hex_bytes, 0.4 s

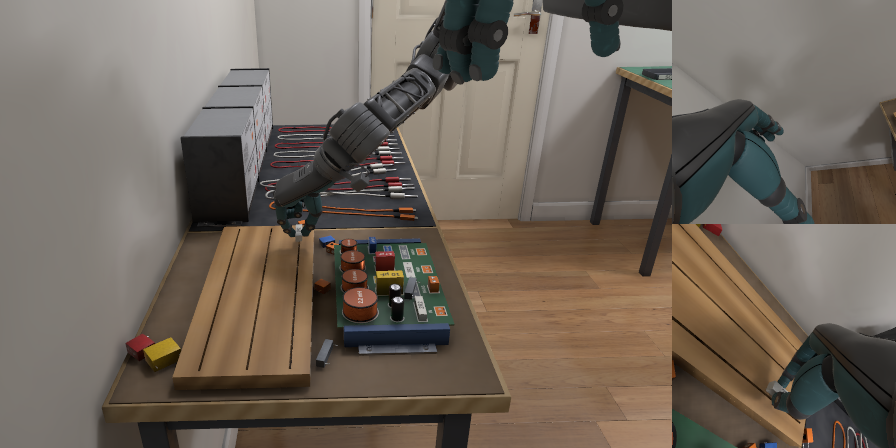R -72 457 873, -1 97 26, -100 -1 -2, 0, tips 15 36 124, 16 58 125, 6 44 67, -10 41 58. L 118 55 339, 0 100 0, 90 0 43, 96, tips 15 12 123, 21 -106 124, 4 -106 125, -13 -107 122. Base. Camera 514, 0 45 89, 100 1 0

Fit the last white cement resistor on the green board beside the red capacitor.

7FD7E47BF800800800FF780C7FC8048008008008018037D78008117E2800800800800800800000800800800800800800800800800800800800800800800
